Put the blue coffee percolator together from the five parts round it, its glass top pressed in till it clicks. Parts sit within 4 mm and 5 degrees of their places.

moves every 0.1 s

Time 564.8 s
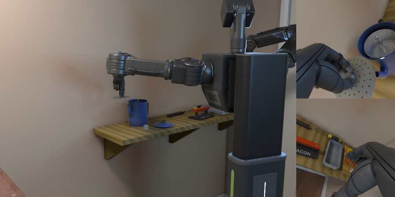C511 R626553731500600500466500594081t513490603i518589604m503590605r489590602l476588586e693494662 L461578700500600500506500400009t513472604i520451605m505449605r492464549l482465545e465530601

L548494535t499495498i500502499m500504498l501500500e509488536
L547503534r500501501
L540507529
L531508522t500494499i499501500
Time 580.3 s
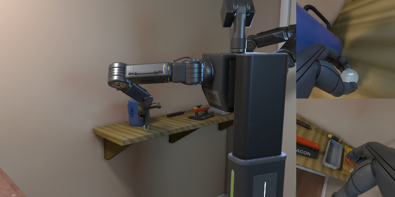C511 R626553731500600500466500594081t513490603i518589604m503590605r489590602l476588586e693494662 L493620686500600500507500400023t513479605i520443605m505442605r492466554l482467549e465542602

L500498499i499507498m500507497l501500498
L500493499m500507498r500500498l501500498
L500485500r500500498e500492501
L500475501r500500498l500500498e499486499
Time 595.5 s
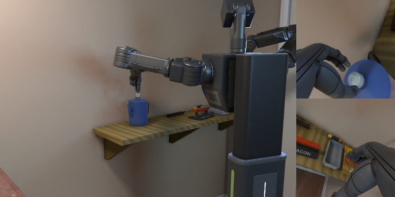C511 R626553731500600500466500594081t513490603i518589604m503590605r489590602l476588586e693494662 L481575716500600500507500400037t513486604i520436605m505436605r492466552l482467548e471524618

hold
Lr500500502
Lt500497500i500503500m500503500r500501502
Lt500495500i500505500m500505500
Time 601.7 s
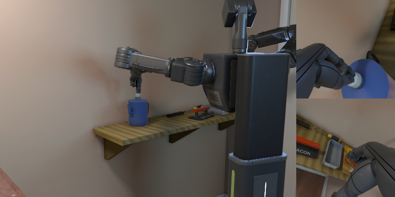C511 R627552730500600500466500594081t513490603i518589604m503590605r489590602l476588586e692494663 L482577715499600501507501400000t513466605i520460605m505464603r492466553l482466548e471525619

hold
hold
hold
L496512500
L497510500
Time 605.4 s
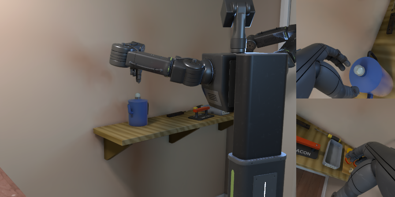C511 R626553731500600500466500594081t513490603i518589604m503590605r489590602l476588586e693494662 L483560703500600500507500400040t513487604i520434606m505434605r492466556l482468550e468520606

hold
hold
hold
hold
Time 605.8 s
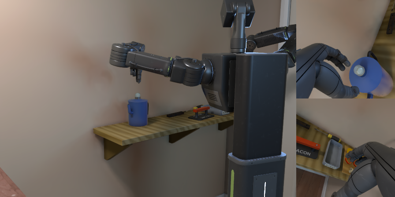C511 R626553731500600500466500594081t513490603i518589604m503590605r489590602l476588586e693494662 L483560703500600500507500400040t513487604i520434606m505434605r492466556l482468550e468520606

hold
hold
hold
hold
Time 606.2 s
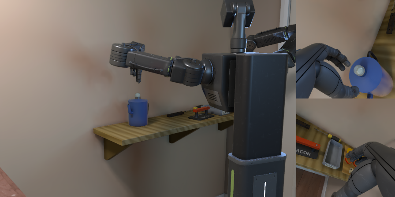C511 R626553731500600500466500594081t513490603i518589604m503590605r489590602l476588586e693494662 L483560703500600500507500400040t513487604i520434606m505434605r492466556l482468550e468520606

done
